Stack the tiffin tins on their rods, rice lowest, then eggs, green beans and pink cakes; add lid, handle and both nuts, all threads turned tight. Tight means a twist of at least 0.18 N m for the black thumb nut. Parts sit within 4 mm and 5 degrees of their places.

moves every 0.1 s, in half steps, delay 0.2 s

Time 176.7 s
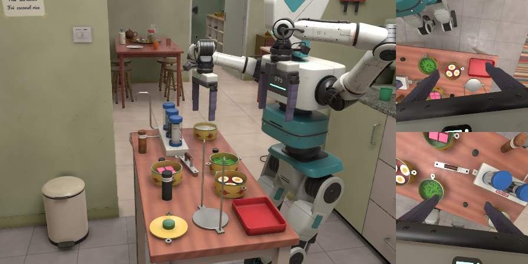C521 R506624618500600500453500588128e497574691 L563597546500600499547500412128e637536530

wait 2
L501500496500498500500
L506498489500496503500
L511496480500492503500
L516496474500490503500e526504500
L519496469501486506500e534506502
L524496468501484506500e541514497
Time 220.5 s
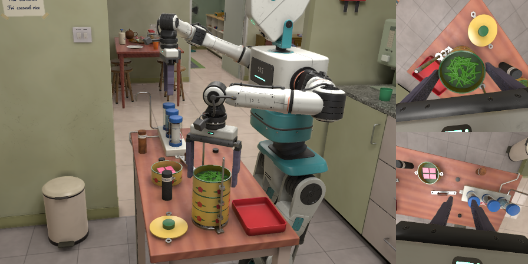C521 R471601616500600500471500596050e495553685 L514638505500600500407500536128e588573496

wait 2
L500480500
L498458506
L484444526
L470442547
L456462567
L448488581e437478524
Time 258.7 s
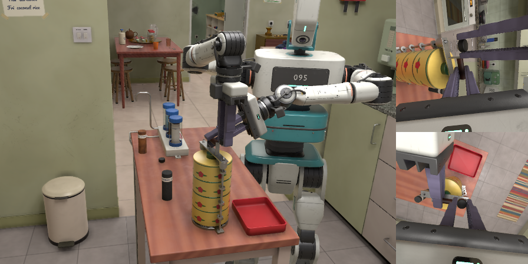C521 R521602493500600500540500408025e498557562 L509607506417543465461409484015e640573541

R499528492
R498526499
R499520502500500500500
R500518500
R500516500
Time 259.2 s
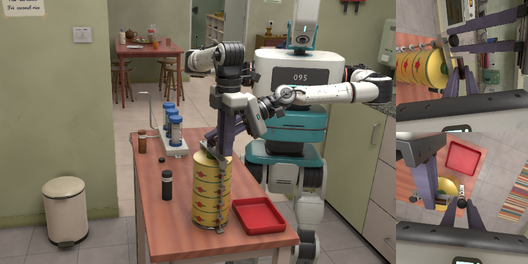C521 R520609490500600500540500408025e500560560 L509607506417543465461410484015e640573541

R500510500
hold
hold
R502500501500506500500
R500500500500538500500
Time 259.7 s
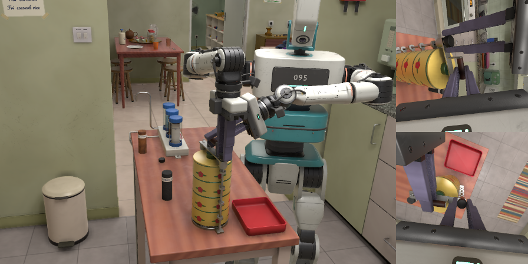C521 R520612490500600500540500409025e499562560 L509607506417543465461409484015e640573541

R500502500500574500500
R502504501500590500500
R500506503500590500500
R499504502500590500500
R499504502500592500500
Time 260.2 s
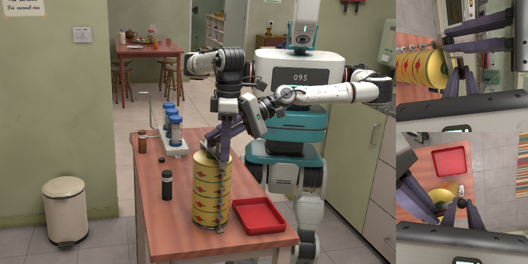C521 R521612490500600500486500401025e499562560 L510607506417543465461409484015e640573541

R499504502500592500500
R500504503500592500500
R500504503500592500500
R500504503500590500500
R500504503500590500500
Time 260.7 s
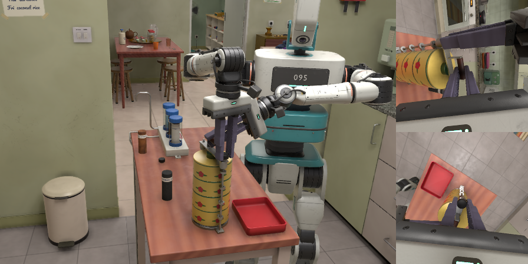C521 R521612490500600500415500448025e499563560 L510607506417543465461410483015e640573541

R502504504500592500500
R502504504503592500500
R502504504503590500500
R502504504501590498500
R503504503501592498500
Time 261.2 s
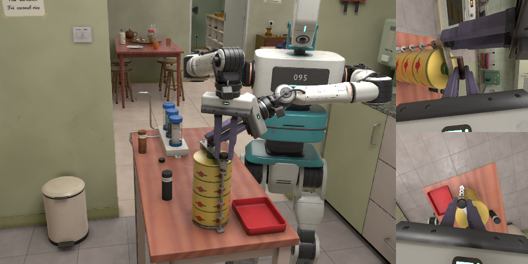C521 R520612490500600500405500532025e499564559 L510607506417543465461410483015e640573541

R503506503501592498500
R504504501501590498500
R504504501500590500500
R504504501500590500500
R504504501500590497500
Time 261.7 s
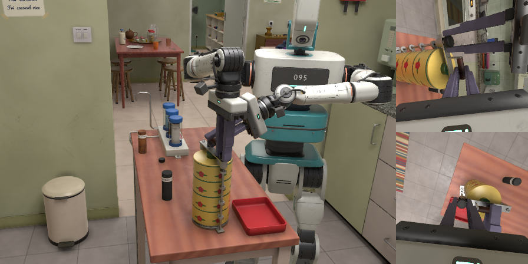C521 R520612490499600500464500593025e499565559 L510607506417543464461410483015e640573541

R506504499498592499500
R506504499500592500500
R504504498500590500500
R504504498500590500500
R504504498500564500500
